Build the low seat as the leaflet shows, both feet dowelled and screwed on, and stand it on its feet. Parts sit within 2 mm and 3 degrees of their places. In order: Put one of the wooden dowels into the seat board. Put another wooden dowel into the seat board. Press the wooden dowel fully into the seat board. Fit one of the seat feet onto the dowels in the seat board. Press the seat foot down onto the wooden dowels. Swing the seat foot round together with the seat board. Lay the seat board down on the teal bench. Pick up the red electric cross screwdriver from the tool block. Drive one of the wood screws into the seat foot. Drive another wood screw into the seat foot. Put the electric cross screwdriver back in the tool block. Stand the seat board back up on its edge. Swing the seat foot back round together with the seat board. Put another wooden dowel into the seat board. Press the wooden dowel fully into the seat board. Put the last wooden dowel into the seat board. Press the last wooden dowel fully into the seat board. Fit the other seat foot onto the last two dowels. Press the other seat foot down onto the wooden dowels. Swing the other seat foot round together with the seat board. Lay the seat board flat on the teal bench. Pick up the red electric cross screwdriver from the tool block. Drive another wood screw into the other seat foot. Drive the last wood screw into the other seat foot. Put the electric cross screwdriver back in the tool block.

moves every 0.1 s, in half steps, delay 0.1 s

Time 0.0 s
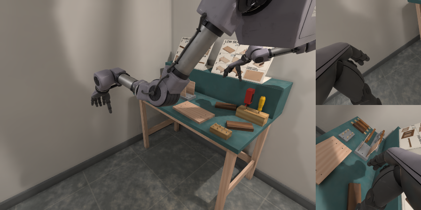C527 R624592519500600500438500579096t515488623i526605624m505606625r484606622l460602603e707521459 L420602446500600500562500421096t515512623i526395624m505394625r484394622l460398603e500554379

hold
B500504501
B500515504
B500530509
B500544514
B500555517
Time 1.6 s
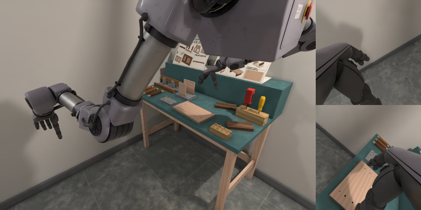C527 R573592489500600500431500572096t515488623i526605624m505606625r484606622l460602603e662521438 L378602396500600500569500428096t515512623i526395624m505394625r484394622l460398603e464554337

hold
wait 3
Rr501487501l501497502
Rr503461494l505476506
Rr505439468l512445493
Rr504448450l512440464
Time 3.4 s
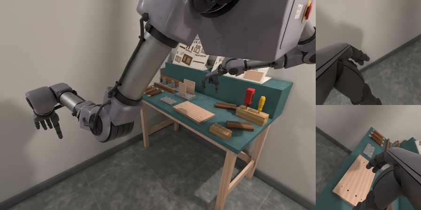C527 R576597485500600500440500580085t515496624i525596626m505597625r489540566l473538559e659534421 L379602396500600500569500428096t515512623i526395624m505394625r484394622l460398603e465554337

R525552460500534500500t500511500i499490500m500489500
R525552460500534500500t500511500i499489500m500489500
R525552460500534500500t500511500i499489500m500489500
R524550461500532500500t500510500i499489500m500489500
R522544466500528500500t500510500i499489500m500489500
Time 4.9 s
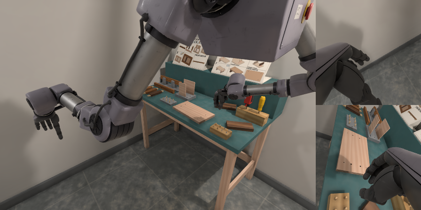C527 R587619468500600501485499599019t515530625i522564625m505563625r489540566l473538559e641548384 L378602396500600500569500428096t515512623i526395624m505394625r484394622l460398603e465555338

R500556500e496550500 L500556500e501546502
R500556500e496550500 L500556500e501546502
R500546500e498546501 L500546500e500544500
R500542500e501544502 L500542500e500544500
R500546500e500546500 L500544500e500546500
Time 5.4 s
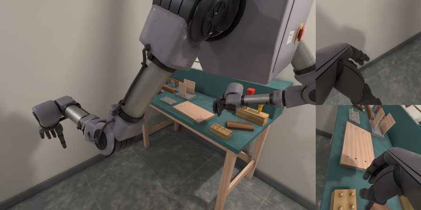C527 R587633468500600501485499599019t515530625i522564625m505564625r489540566l473538559e641560384 L378616396500600500569500428096t515512623i526395624m505394625r484394622l460398603e465567338

R500546500e500546500 L500546500e500546500
R500542500e501544502 L500544500e499546498
R500530500e505540502 L500532500e498544496
R502518499e505526502 L500516500e498528496
hold
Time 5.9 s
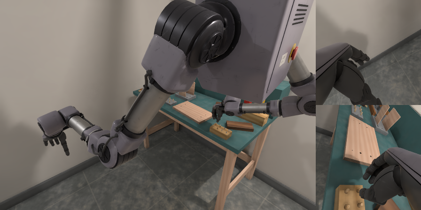C527 R587644468500600501485499599019t515530625i522564625m505564625r489540566l473538559e641571384 L378627396500600500569500428096t515512623i526395624m505394625r484394622l460398603e465578338

hold
R498500501
hold
hold
R500508500
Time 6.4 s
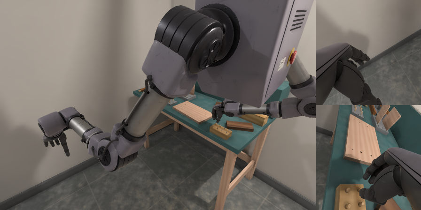C527 R587644468500600501485499599019t515530625i522564625m505564625r489540566l473538559e641573384 L378627396500600500569500428096t515512623i526395624m505394625r484394622l460398603e464580337

R499516498
R501520497497500499500
R501520497
R502520499
R499520498
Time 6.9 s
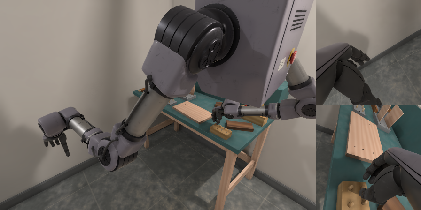C527 R587648468500600499485501599019t515530625i522564625m505564625r489540566l473538559e640574384 L378627396500600500569500428096t515512623i526395624m505394625r484394622l460398603e464580337

R500514500
R500506500
hold
hold
Rt500502500m500499500
Rt500506500i500497500m500495500
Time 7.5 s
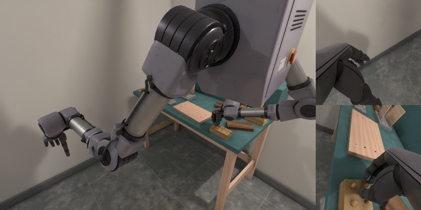C527 R587651468500600499485501599019t515530625i522564625m505564625r489540566l473538559e639574384 L378627396500600500569500428096t515512623i526395624m505394625r484394622l460398603e464580337

Ri500496500
Rt500506500m500495500
Rt500506500i500496501m500495500
Rt500505500i500496500m500495500
Rt500506500i500495500m500494500
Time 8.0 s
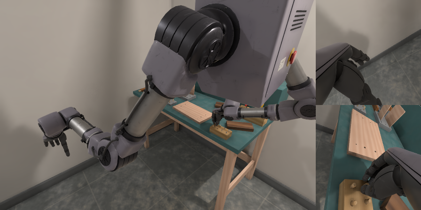C527 R587651468500600499485501599005t515538625i522560626m505557626r489540566l473538559e639574384 L378627396500600500569500428096t515512623i526395624m505394625r484394622l460398603e464580337

Rt500502500i499493500m500499500
Rt500501499
Rt500504499i500498500m500497499
Rt500509497i500499498m500494498r500500498l500500499
Rt500508498m500495498r500500497l500500498
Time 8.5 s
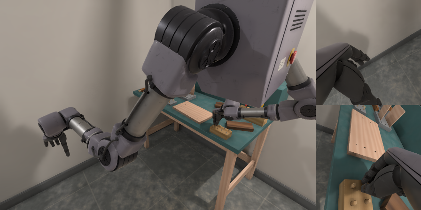C527 R587651468500600499485501599001t515539625i521554626m505555626r489540566l473538559e639574384 L378627396500600500569500428096t515512623i526395624m505394625r484394622l460398603e464580337

Rr500500497l500500497
Rr500500497
Rr500501498l500501498 L500500500
hold
hold
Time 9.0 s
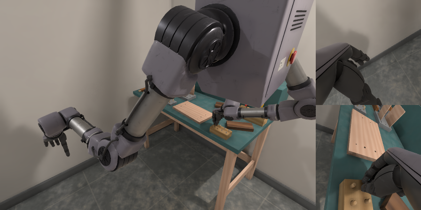C527 R587651468500600499485501599000t515540625i521555625m505554626r489540562l473538556e639574384 L378627396500600500569500428096t515512623i526395624m505394625r484394622l460398603e464580337

hold
hold
R501500502
Rr500500499l500500499
hold
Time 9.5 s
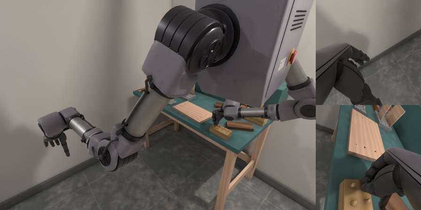C527 R587651468500600499485501599000t515540625i521555625m505554626r489541561l473538556e639574384 L378627396500600500569500428096t515512623i526395624m505394625r484394622l460398603e465580337

Ri500498500
Rt501507498r500500499l500500499
Rm500495498
hold
Rt500506498m500496498r500501499
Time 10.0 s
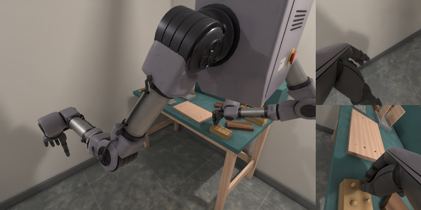C527 R587651468500600499485501599000t516540625i521555626m505554626r488541560l473538554e639574384 L378627396500600500569500428096t515512623i526395624m505394625r484394622l460398603e465580337

R501496502
R501488502r500500501
R500480500
R500476500i500498499l500500501
R500474500
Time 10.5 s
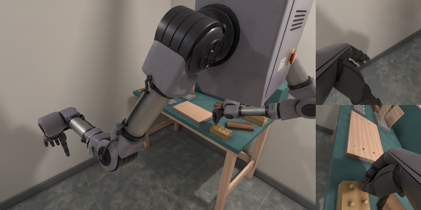C527 R587648468500600500485501599000t516541625i521555626m505554626r488541560l473538554e640574385 L378627396500600500569500428096t515512623i526395624m505394625r484394622l460398603e465580337

R500468500
R495466509
R490464522
R478474552503500501500
R465490582
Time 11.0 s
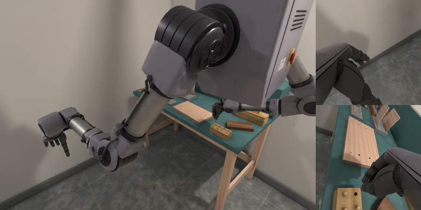C527 R586640471500600500485500599000t516541625i521555625m505554626r488541561l473538555e643572387 L379627396500600500569500428096t515512623i526395624m505394625r484394622l460398603e465580337

R457504599502500499500
R454504607504500498500
R455504604504502500500
R456504601t499506498i500497499m500495498r500500499l500500499
R455506604503500501500t499507498
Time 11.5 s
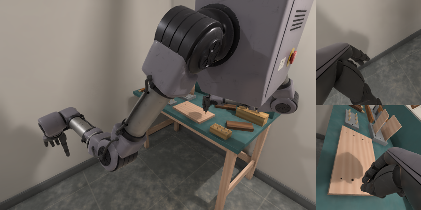C527 R575640496500600502486498599000t516541625i521555625m505554626r488541561l473538555e633582407 L378627396500600500569500428096t515512623i526395624m505394625r484394622l460398603e465580337

R454506607504500500500
R455504604504500500500
R455504602504500500500r500501499
R456504601504500500500
R456506601504500500500
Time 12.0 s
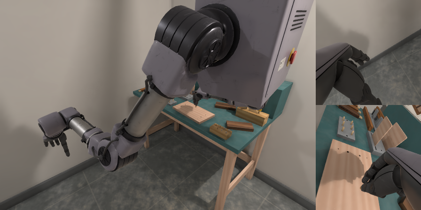C527 R565642521499600504486496599000t515541625i521555625m505554626r488541560l473538554e615588428 L378627396500600500569500428096t515512623i526395624m505394625r484394622l460398603e465580337

R456506601504500500500
R455506604504502500500
R457510597504502500500
R459520589504500500500
R474528558
